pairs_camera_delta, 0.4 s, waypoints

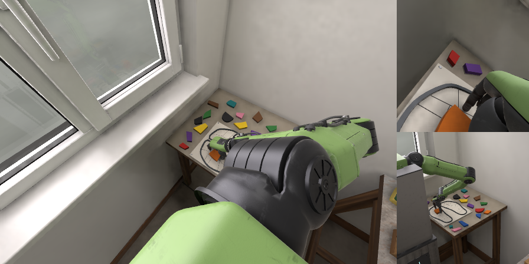R 89 105 787, 4 52 85, -75 -55 37, 40, tips 15 9 125, 15 85 126, 6 44 74, -10 40 66. Base. Head -49 56. Camera 741, 0 -57 -82

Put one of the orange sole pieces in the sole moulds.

rotation rx=-0.6 ry=+0.5 rz=+0.0 grip=-11 thumb thumb_x=+0 thumb_y=+7 thumb_z=+0 index index_x=+0 index_y=-8 index_z=+0 middle middle_x=+0 middle_y=+0 middle_z=+0 ring ring_x=+0 ring_y=+0 ring_z=+0 | base forward=+0 left=+0 turn_left=+0.0 | head pan=+0.4 tilt=+0.0
